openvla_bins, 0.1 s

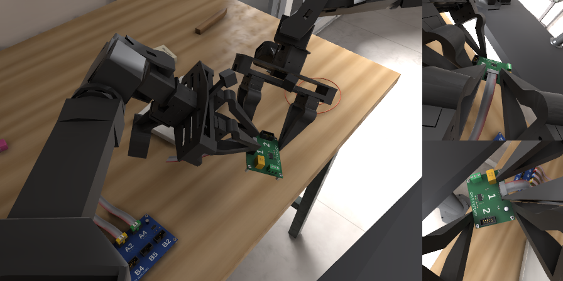R 76 -4 530, -33 93 19, -93 -28 -26, 54. L 53 -1 494, 77 42 49, 2 74 -67, 22. Camera 530, 3 -66 -75

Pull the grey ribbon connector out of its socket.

128 128 128 128 128 128 170 128 128 128 128 128 128 70
